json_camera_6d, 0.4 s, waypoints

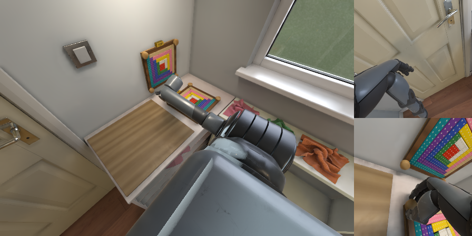R -59 -120 864, 0 63 78, -28 -74 61, 28, tips 16 24 123, 25 68 125, 6 69 124, -13 42 56. L -643 375 215, 0 63 78, 77 50 -40, 96, tips 17 13 122, 29 -106 123, 6 -107 125, -18 -107 121. Base. Head -50 51. Camera 639, 0 -63 -78
{"right": {"position": [-0.059, -0.120, 0.864], "rotation": [-0.959, 0.221, -0.175, -0.282, -0.743, 0.607], "gripper": 0.028, "thumb": [0.016, 0.024, 0.123], "index": [0.025, 0.068, 0.125], "middle": [0.006, 0.069, 0.124], "ring": [-0.013, 0.042, 0.056]}, "left": {"position": [-0.643, 0.375, 0.215], "rotation": [0.639, -0.597, 0.485, 0.769, 0.496, -0.404], "gripper": 0.096, "thumb": [0.017, 0.013, 0.122], "index": [0.029, -0.106, 0.123], "middle": [0.006, -0.107, 0.125], "ring": [-0.018, -0.107, 0.121]}, "base": [0.000, 0.000, 0.000], "head": [-0.878, 0.888]}

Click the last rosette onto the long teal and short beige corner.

{"right": {"position": [-0.059, -0.118, 0.865], "rotation": [-0.960, 0.222, -0.173, -0.281, -0.745, 0.605], "gripper": 0.013, "thumb": [0.019, 0.043, 0.118], "index": [0.024, 0.057, 0.122], "middle": [0.006, 0.061, 0.121], "ring": [-0.013, 0.042, 0.057]}, "left": {"position": [-0.644, 0.375, 0.216], "rotation": [0.639, -0.597, 0.485, 0.769, 0.496, -0.404], "gripper": 0.096, "thumb": [0.017, 0.013, 0.122], "index": [0.029, -0.106, 0.124], "middle": [0.006, -0.107, 0.125], "ring": [-0.018, -0.107, 0.121]}, "base": [0.000, 0.000, 0.000], "head": [-0.876, 0.888]}
